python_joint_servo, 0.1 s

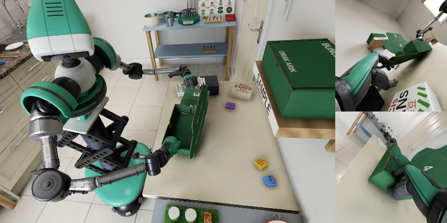R joints 56 59 -59 96 123 -45 -80, 528 -139 45, 23 37 -90, 11 91 40, 3, tips 14 35 123, 28 53 125, 4 53 125, -10 43 56, -22 42 51. L joints 29 37 -3 67 128 -78 -93, 556 271 65, 34 -74 -58, -23 53 -82, 35, tips 15 -22 125, 23 -72 125, 6 -72 125, -10 -40 66, -22 -39 59. Torso joints 191. Base. Camera 681 -636 784, -23 69 -69, 97 20 -11
right.servo_j([0.979, 1.026, -1.036, 1.672, 2.145, -0.777, -1.397])
right.gripper.move(0.003)
right.move_thumb(0.014, 0.035, 0.123)
right.move_index(0.028, 0.053, 0.125)
right.move_middle(0.004, 0.053, 0.125)
right.move_ring(-0.010, 0.043, 0.056)
right.move_little(-0.022, 0.042, 0.051)
left.servo_j([0.499, 0.642, -0.045, 1.173, 2.232, -1.353, -1.624])
left.gripper.move(0.035)
left.move_thumb(0.015, -0.022, 0.125)
left.move_index(0.023, -0.072, 0.125)
left.move_middle(0.006, -0.072, 0.125)
left.move_ring(-0.010, -0.040, 0.066)
left.move_little(-0.022, -0.039, 0.059)
torso.move(0.191)
base.move(0.000, 0.000, 0.000)

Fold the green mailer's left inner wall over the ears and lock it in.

right.servo_j([1.097, 1.017, -1.142, 1.716, 1.927, -0.782, -1.159])
right.gripper.move(0.000)
right.move_thumb(0.018, 0.063, 0.110)
right.move_index(0.020, 0.040, 0.119)
right.move_middle(0.005, 0.037, 0.115)
right.move_little(-0.022, 0.042, 0.050)
left.servo_j([0.489, 0.637, -0.050, 1.221, 2.224, -1.332, -1.599])
left.move_thumb(0.015, -0.021, 0.125)
left.move_ring(-0.010, -0.040, 0.067)
left.move_little(-0.021, -0.038, 0.059)
